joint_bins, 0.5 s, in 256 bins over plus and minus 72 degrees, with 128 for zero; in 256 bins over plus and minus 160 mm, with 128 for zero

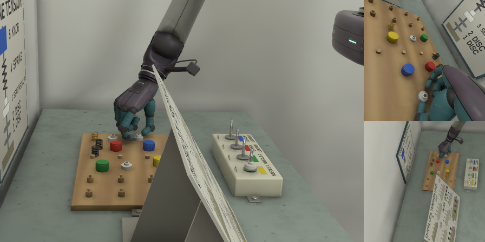R joints 25 73 0 83 -108 -38 41, 557 -104 1, 0 0 -100, 64 77 0, 18, tips 17 24 106, 17 70 108, 7 43 74, -10 40 66, -21 39 59. Torso joints 841. Base. Camera 511 1062 423, -4 -95 -30, -100 3 5

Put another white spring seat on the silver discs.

128 129 128 127 128 128 128 30 129 133 128 128 124 129 128 128 128 128 128 128 128 128 128 128 128 128 128
